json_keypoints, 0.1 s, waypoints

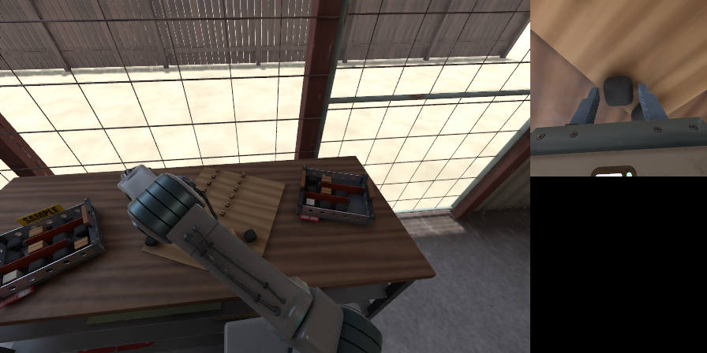R 524 452 899, 0 0 -100, -89 -46 0, 54. Base. Camera 6 139 1564, 73 -10 -68, -13 -99 0
{"arm": {"points": [523.7, 452.7, 1019.3, 556.8, 469.1, 899.2, 490.7, 435.4, 899.3]}, "base": [0.0, 0.0, 0.000]}

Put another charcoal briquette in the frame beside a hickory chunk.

{"arm": {"points": [523.9, 452.1, 1019.1, 548.9, 465.3, 899.2, 499.2, 439.0, 899.1]}, "base": [0.1, 0.0, 0.000]}
